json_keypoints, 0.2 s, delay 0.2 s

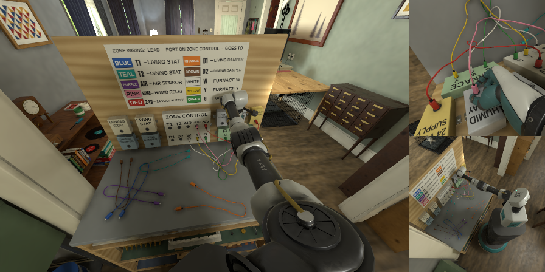R 515 -699 1056, 20 -79 -58, 11 61 -79, 11, tips 17 31 123, 15 71 125, 6 44 65, -10 42 58, -22 40 53. Base. Head -38 39. Camera 62 -59 1554, 61 -47 -63, -61 -79 0
{"arm": {"points": [490.7, -604.5, 1125.6, 513.3, -708.6, 1068.2, 516.8, -689.7, 1043.7], "thumb": [17.2, 31.4, 123.3], "index": [15.2, 70.8, 125.4], "middle": [6.3, 44.3, 65.4], "ring": [-10.0, 41.8, 58.0], "little": [-22.0, 40.4, 52.9]}, "base": [0.0, 0.0, 0.000], "head": [-0.657, 0.682]}

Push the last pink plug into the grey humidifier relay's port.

{"arm": {"points": [476.5, -573.5, 1142.3, 498.2, -679.3, 1086.9, 502.9, -657.0, 1058.3], "thumb": [15.7, 24.6, 124.0], "index": [14.6, 70.3, 125.4], "middle": [6.3, 43.4, 73.5], "ring": [-10.1, 41.0, 63.3], "little": [-21.6, 39.8, 57.9]}, "base": [-0.2, 0.1, 0.000], "head": [-0.658, 0.682]}
